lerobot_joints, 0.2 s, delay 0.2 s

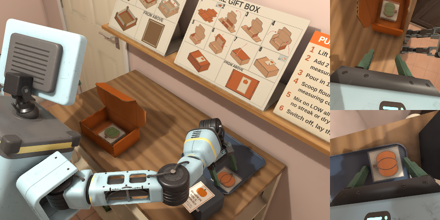R joints 125 52 -98 72 67 -98 113, 592 -523 886, -5 -48 -87, -100 9 1, 100. L joints 129 66 -73 114 120 -88 -36, 438 245 1037, 1 -47 -88, -100 -1 0, 60. Torso joints 345. Base. Camera -115 -842 1815, 58 52 -63, 67 -74 0
{"right_j1.pos": 125.3, "right_j2.pos": 52.0, "right_j3.pos": -98.2, "right_j4.pos": 71.8, "right_j5.pos": 67.5, "right_j6.pos": -98.3, "right_j7.pos": 113.3, "right_grip.pos": 91, "left_j1.pos": 129.1, "left_j2.pos": 66.2, "left_j3.pos": -73.1, "left_j4.pos": 113.9, "left_j5.pos": 120.2, "left_j6.pos": -88.0, "left_j7.pos": -35.8, "left_grip.pos": 55, "t1.pos": 344.9, "forward.pos": 0.0, "left.pos": 0.0, "turn_left.pos": 0.0}

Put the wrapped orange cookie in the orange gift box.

{"right_j1.pos": 125.6, "right_j2.pos": 52.1, "right_j3.pos": -99.9, "right_j4.pos": 71.9, "right_j5.pos": 67.7, "right_j6.pos": -97.0, "right_j7.pos": 113.9, "right_grip.pos": 72, "left_j1.pos": 129.1, "left_j2.pos": 66.2, "left_j3.pos": -73.1, "left_j4.pos": 113.9, "left_j5.pos": 120.2, "left_j6.pos": -88.0, "left_j7.pos": -35.8, "left_grip.pos": 55, "t1.pos": 345.0, "forward.pos": 0.0, "left.pos": -0.1, "turn_left.pos": 0.0}
